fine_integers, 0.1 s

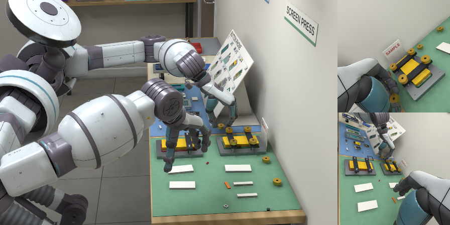R 611 -349 164, -1 0 -100, 66 75 0, 119, tips 21 -14 152, 33 130 154, 9 130 154. L 749 52 48, -1 0 -100, -99 12 1, 18, tips 21 -38 153, 33 -77 154, 9 -75 154. Camera 593 -1417 838, -2 89 -45, 100 1 -2
61059,-34895,16442,-10992,-29342,3,11900,2109,-1411,15168,3345,12986,15363,895,12998,15428,74939,5159,4786,20840,-23448,-99,1756,2141,-3842,15279,3348,-7744,15420,859,-7533,15417

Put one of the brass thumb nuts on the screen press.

61025,-34925,16456,-10993,-29345,-2,11900,2122,-1424,15197,3385,13030,15322,904,13023,15424,73834,4716,9286,21698,-22758,-164,292,2252,-4482,15107,3277,-7443,15380,846,-7270,15321
